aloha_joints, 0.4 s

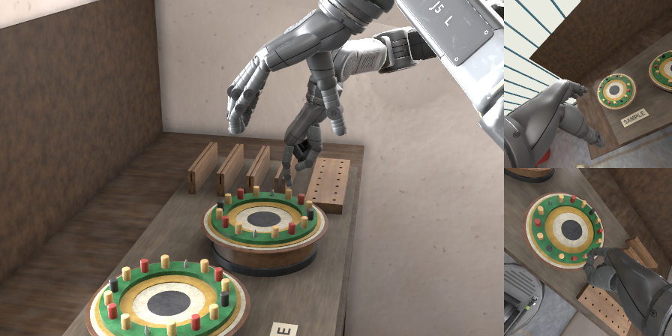R joints 62 41 -71 113 57 -91 59, 403 -137 146, -37 -7 -93, 92 11 -38, 0, tips 33 78 94, 30 109 122, 5 40 64, -10 37 59, -22 37 55. L joints 71 70 -37 121 76 -95 40, 414 319 394, 0 0 -100, -100 5 0, 96, tips 15 12 123, 21 -106 124, 4 -106 125, -13 -107 122, -28 -104 102. Torso joints 332. Base. Camera 347 998 620, 15 -91 -39, -99 -16 0
[1.240, 1.216, -0.653, 2.115, 1.318, -1.664, 0.699, 1.00, 0.015, 0.012, 0.123, 0.021, -0.106, 0.124, 0.004, -0.106, 0.125, -0.013, -0.107, 0.122, -0.028, -0.104, 0.102, 1.088, 0.709, -1.239, 1.974, 0.990, -1.589, 1.027, 0.00, 0.033, 0.078, 0.094, 0.030, 0.109, 0.122, 0.005, 0.040, 0.064, -0.010, 0.037, 0.059, -0.022, 0.037, 0.055, 0.332, 0.000, 0.000, 0.000]

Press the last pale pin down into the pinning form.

[1.239, 1.216, -0.653, 2.116, 1.317, -1.663, 0.699, 1.00, 0.015, 0.012, 0.123, 0.021, -0.106, 0.124, 0.004, -0.106, 0.125, -0.013, -0.107, 0.122, -0.028, -0.104, 0.102, 1.140, 0.777, -1.177, 2.020, 1.089, -1.647, 0.992, 0.00, 0.033, 0.078, 0.094, 0.029, 0.109, 0.121, 0.005, 0.040, 0.064, -0.010, 0.037, 0.059, -0.022, 0.037, 0.055, 0.332, 0.000, 0.000, 0.000]
